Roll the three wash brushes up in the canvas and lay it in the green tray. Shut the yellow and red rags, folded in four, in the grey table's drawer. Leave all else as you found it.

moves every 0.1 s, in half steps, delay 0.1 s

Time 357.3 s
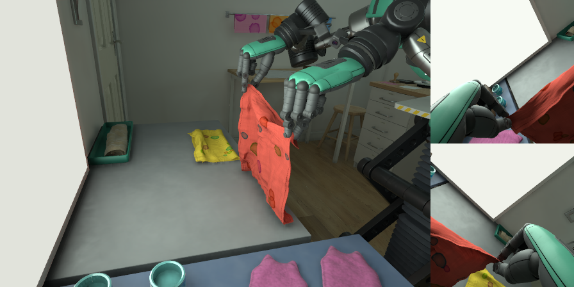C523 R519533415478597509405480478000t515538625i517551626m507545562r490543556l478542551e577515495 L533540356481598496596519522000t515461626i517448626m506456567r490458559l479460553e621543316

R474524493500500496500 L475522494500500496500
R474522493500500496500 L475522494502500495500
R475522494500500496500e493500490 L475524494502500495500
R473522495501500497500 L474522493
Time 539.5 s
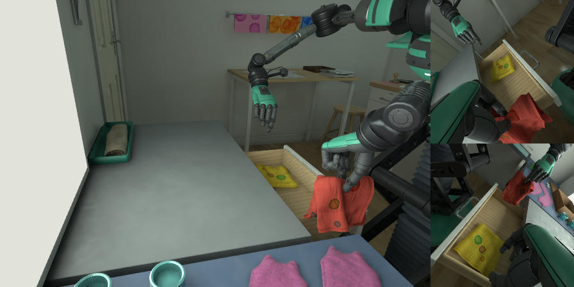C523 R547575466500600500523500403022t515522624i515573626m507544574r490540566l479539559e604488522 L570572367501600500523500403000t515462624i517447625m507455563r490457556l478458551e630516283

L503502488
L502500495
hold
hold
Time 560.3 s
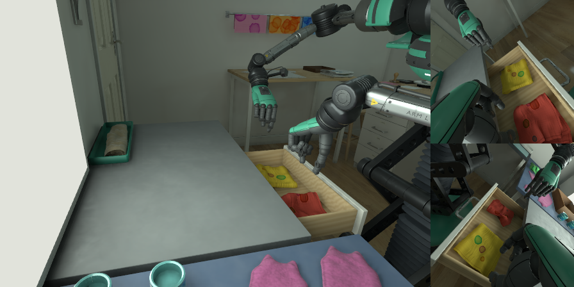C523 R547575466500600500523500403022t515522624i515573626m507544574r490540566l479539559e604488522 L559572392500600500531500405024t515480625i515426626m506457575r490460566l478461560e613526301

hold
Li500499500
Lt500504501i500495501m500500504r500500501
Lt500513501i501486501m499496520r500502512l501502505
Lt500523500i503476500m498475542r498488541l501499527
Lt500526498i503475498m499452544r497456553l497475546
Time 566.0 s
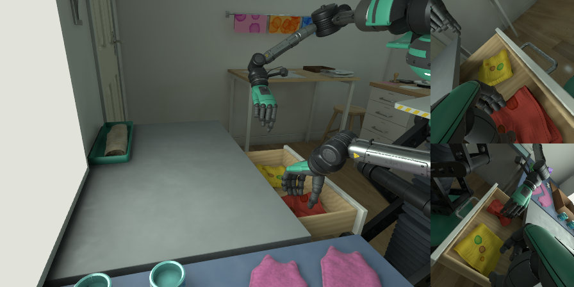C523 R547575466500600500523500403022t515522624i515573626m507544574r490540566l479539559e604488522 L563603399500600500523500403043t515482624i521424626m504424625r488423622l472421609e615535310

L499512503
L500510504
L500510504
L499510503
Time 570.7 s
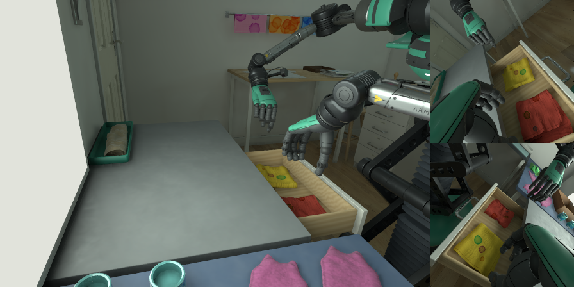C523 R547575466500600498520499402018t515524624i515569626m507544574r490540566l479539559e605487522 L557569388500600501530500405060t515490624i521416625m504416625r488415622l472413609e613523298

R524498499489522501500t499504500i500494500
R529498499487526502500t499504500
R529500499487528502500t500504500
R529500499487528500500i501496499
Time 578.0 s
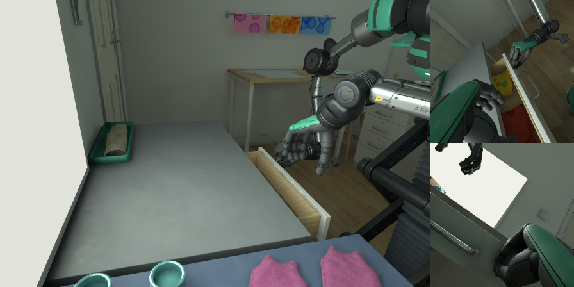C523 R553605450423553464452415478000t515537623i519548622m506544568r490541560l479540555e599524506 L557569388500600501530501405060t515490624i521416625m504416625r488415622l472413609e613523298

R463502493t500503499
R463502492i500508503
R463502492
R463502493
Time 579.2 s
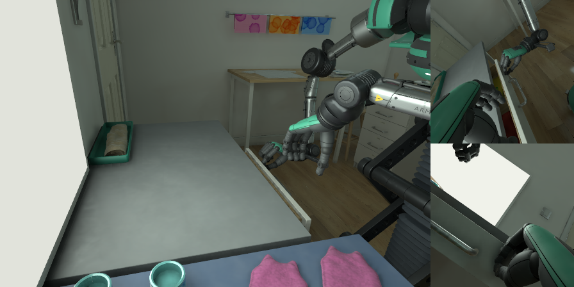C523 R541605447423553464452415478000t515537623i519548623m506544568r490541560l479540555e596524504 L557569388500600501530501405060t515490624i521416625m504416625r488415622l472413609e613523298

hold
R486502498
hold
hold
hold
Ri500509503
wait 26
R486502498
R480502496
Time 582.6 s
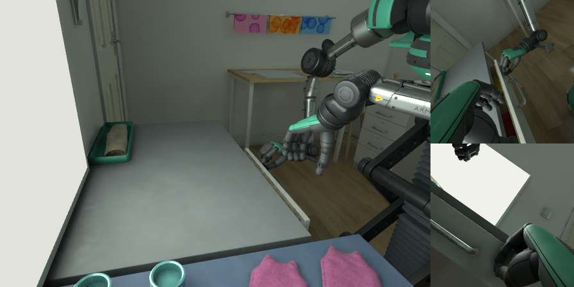C523 R541605447423553464452415478000t515537623i519548622m506544568r490541560l479540555e596525504 L557569388500600501530501405060t515490624i521416625m504416625r488415622l472413609e613523298

R476502496499500503500i499508503
R474502497
R474502497499502503500
R474502497498502505500
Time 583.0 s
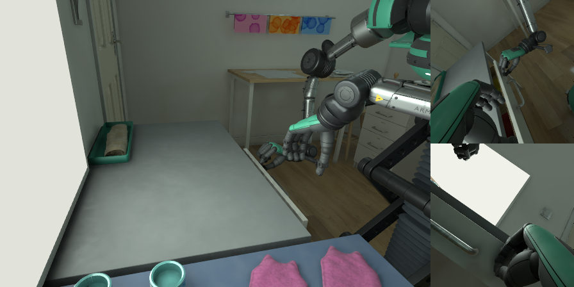C523 R539605447423552464453415478000t515537623i519548622m506544568r490541560l479540555e595525503 L557569388500600501530501405060t515490624i521416625m504416625r488415622l472413609e613523298

R477502498
R477502498498502505500
R477502498498502505500
R477502498498500505500
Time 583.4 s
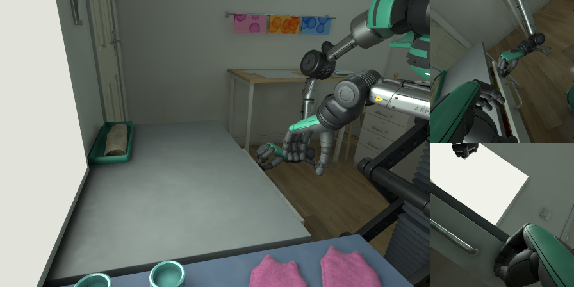C523 R537605446421549463455413480000t514537623i519548622m506544568r490541560l479540555e595527501 L557569388500600501530501405060t515490624i521416625m504416625r488415622l472413609e613523298

R477502498498500505500
R477502498498502505500
R477502498498502505500
R477502498498502505500
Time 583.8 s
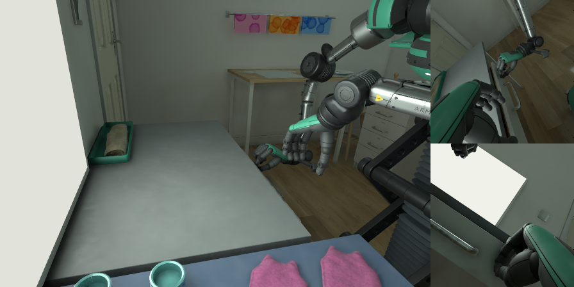C523 R535605446420546462458411481000t514537623i519548622m506544568r490541560l479540555e595529500 L557569388500600501530501405060t515490624i521416625m504416625r488415622l472413609e613523298

R477502498498502505500
R477502498498502505500e488508484
R477502498498500505500
R477500498498500505500
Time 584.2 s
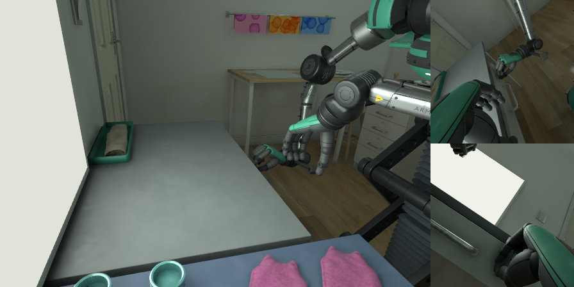C523 R533605445418543461461410482000t514537623i519548622m506544568r490541560l479540555e593530497 L557569388500600501530501405060t515490624i521416625m504416625r488415622l472413609e613523298

R477500498500502504500
R477500498500502504500
R478500500
R478500500
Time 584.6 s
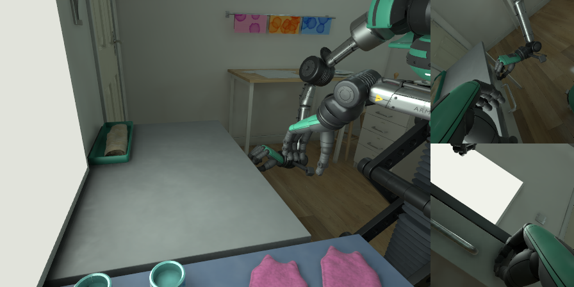C523 R531605445417541461463409483000t514537623i519548622m506544568r490541560l479540555e593532496 L557569388500600501530501405060t515490624i521416625m504416625r488415622l472413609e613523298

R475500499
R475500499
R475500499
R477500498
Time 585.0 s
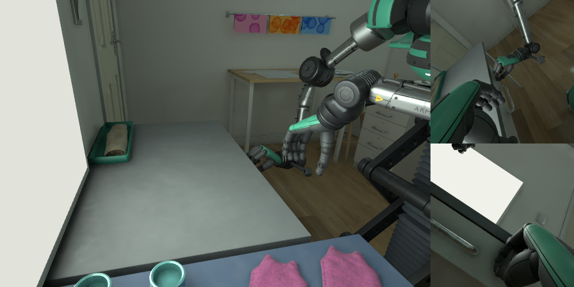C523 R529605444417541461463409483000t514537623i519548622m506544568r490541560l479540555e592532495 L557569388500600501530501405060t515490624i521416625m504416625r488415622l472413609e613523298

R477500498
R475500499
R472500498
R497502499500500500500
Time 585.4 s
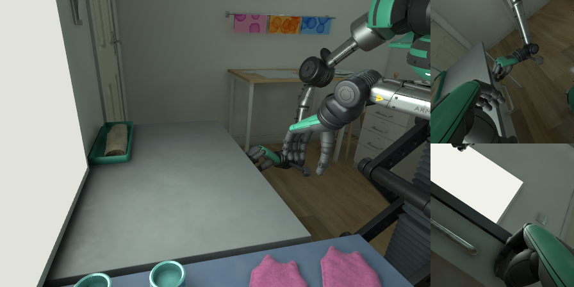C523 R528605444417541461463409483000t514536623i519546621m506544568r490541560l479540555e592532495 L558569388500600501530501405060t515490624i521416625m504416625r488415622l472413609e613523298

R499502503
hold
Rt500502499
hold
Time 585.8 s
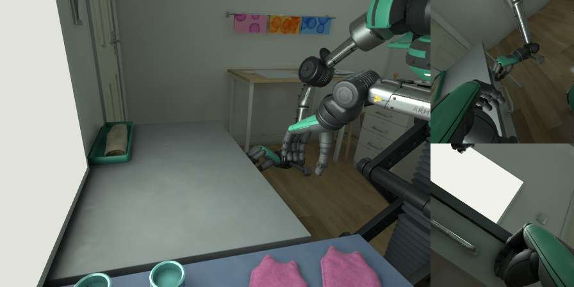C523 R529605444418541461463409483000t514537623i519549623m506544568r490541560l479540555e592532495 L557569388500600501530500405060t515490624i521416625m504416625r488415622l472413609e613523298

hold
hold
Rt500503499
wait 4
Ri500506503
hold
R493500499
hold
hold
Ri499506502
R494500501500502500500t501502500i500507502m500500501r499500500 L500500500t500503500i500497500m500497500r500497500l501498500
R501500502t501498501i499510503m500500503r500500502l500500502 L502498499500498500500
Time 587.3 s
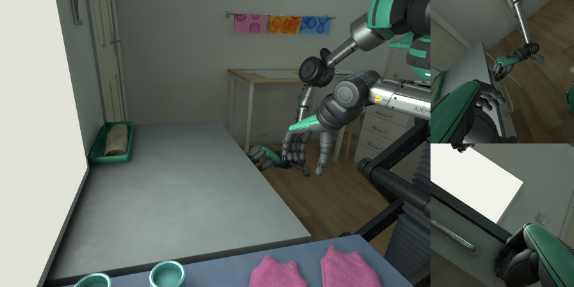C523 R529605444417541461463409483000t514538623i519549623m506544568r490541560l479540555e593532495 L557569388500600501530501405061t515491624i521416625m504415625r488415622l472413609e613523298

R513498505502502499500t501493501i499514504m500500505r500501503 L506496499500494500500r500498500l500498500
R530498507t500491500i498515503m500500506r500500504 L511492499500490500500
R541498511501502497500t500494500m500500504r500500502l500500502 L515490499500488500500
R547494510501502497500t500498501i498503500r500500502 L517488498498488501500
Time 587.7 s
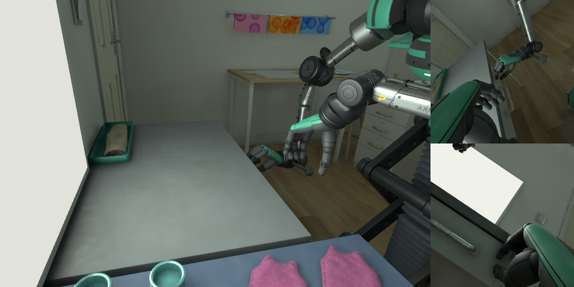C523 R533605445417542462462409482007t514531623i518563626m506544573r490541564l479540557e594531498 L559568388500600501535501406065t515493624i521413625m504413625r488413622l472411609e615523297

R546488511502500495500t500494501i498505500r500500502l500500502 L517488498500488500500t500505500i500495500m500496500r500495500l500496498
R544482512505498491500t500490501i498510500 L519488497503486501500m500495500
R539474512507496488500t500485500i499515499r500499501l500499501 L519488497503486501500
R537466511508496485500t501487500i500513499 L521488497503486501500l500496499
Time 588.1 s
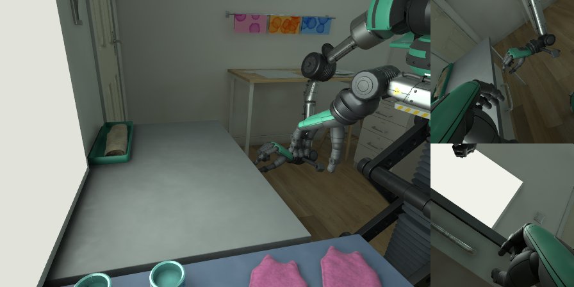C523 R543602448420549464456413479023t514521624i515573626m506544574r490541566l478540559e597524505 L563566387499600501545502411074t515498624i521409625m504409625r488408622l473410609e618523294

R535462512508496485500e505442542 L521486497504486503500
R535462512506496486500t501497500i500503500 L521486497504486503500
R535462512506496486500 L520488495503486501500
R533462513506496486500 L520488495503486501500
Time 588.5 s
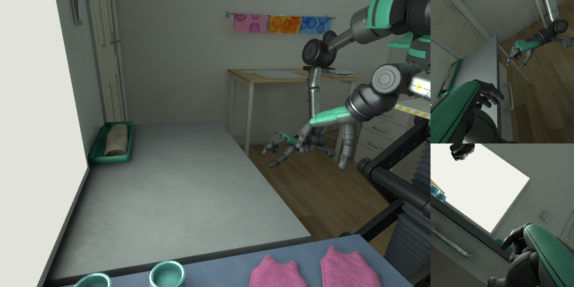C523 R550596450426558465448418474034t515513624i515581626m506544574r490540566l478539559e600512514 L566563387498600503553504415075t515498624i521409625m504408625r488408622l473407608e622524292

R532460511506496486500t500495500i500505500 L519488497504486503500t500503500i500497500m500498500r500497500l500498499
R529458508507496483500t500489500i500510500 L519486497504486503500
R522454509509496482500t500486500i500513500 L518488496504486503500t500502500
R518452509509496482500t500490500 L516490497504486503500
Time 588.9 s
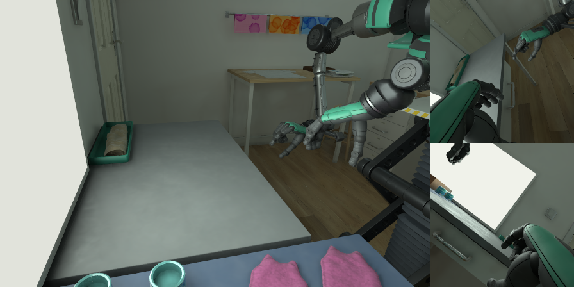C523 R557588453435568467440427468044t515507624i515588626m506544574r490540566l478539559e605499521 L570561386496600506561507421079t515501624i521406625m504406625r488405622l472405607e627524289

R515450508511496481500i500504500 L514492497502488504500
R512450505510496480500 L514492497502488504500
R512448505510496480500 L514492497504488503500
R513448505512496479500 L514492497503488501500
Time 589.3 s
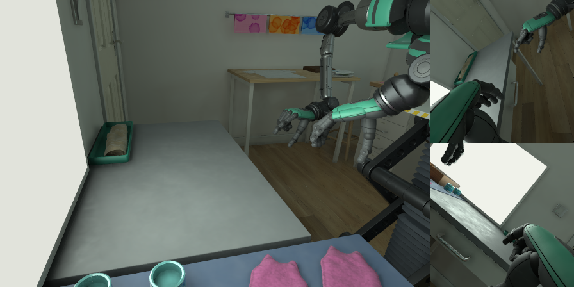C523 R560578455446579471431439461055t515499624i515594626m506544574r490540566l478539559e614482524 L573559385493599507568510428080t515501624i521406625m504406625r488405622l472405607e631525288

R512448505513496480500 L514492497503488501500
R512450505511496481500 L514492497504488503500
R509458505507496483500e546442493 L511492499502490504500
R507470501505496488500e535462494 L509496500501492502500
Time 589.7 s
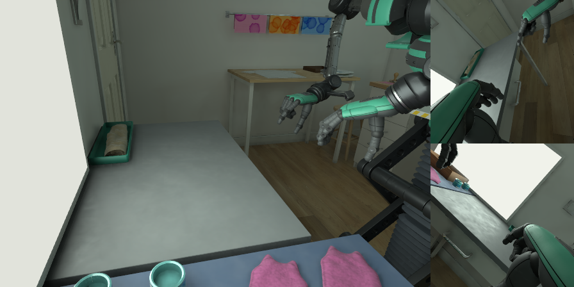C523 R563568456459588477424453455055t515499624i515594626m506544574r490540566l478539559e624468524 L576557385490599509574513434080t515501624i521406625m504406625r488405622l472405607e634526288

R503482501504498494500 L504498500
hold
hold
R500500500
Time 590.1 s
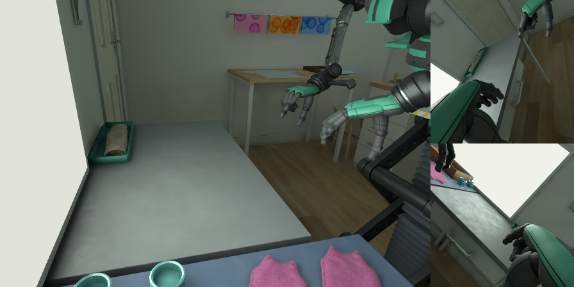C523 R564564456463590478423457453055t515499624i515594626m506544574r490540566l478539559e627465523 L577557385490599509576514436080t515501624i521406625m504406625r488405622l472405607e634526288

hold
hold
hold
hold
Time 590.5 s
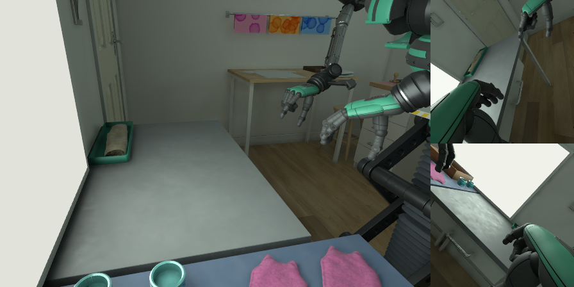C523 R564564456463590478423457453055t515499624i515594626m506544574r490540566l478539559e627465523 L577557385490599509576513436080t515501624i521406625m504406625r488405622l472405607e634526288

hold
hold
hold
hold
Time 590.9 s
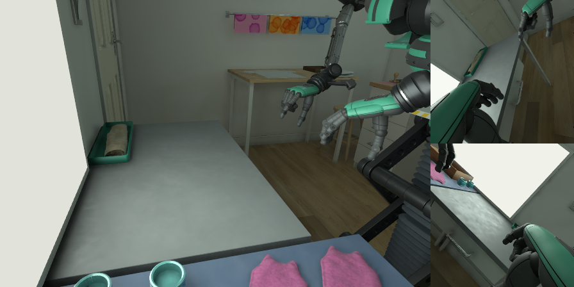C523 R564564456463590478423457453055t515499624i515594626m506544574r490540566l478539559e627465523 L577557385490599509576513436080t515501624i521406625m504406625r488405622l472405607e634526288

done
